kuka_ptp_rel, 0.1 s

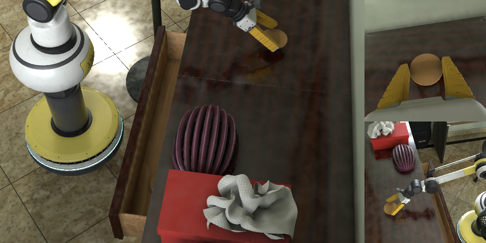R joints 6 39 113 15 42 160, 879 -48 1003, 75 9 -65, 12 -99 0, 88. Torso joints 19. Camera 795 -1434 2367, -11 58 -81, 99 16 -1

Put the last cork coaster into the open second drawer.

PTP_REL {A1 1.21, A2 -2.50, A3 0.87, A4 0.05, A5 0.60, A6 -0.18}
GRIP(82.2)
